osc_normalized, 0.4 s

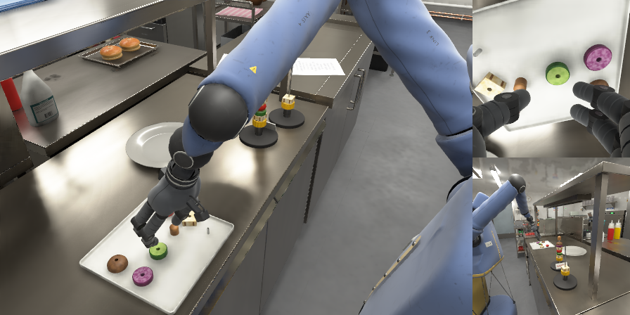R 559 287 962, 34 11 -93, -6 99 10, 50, tips 0 -37 177, 15 35 178, -15 35 178. Base. Camera 55 542 1552, 59 -55 -59, -68 -74 1

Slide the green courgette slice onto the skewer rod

[0.037, 0.063, -0.129, 0.000, 0.000, 0.000, 0.34, 0.000, 0.000, 0.000, 0.000, 0.000, 0.000, 0.000, 0.000, 0.000, 0.000, 0.000, 0.000]
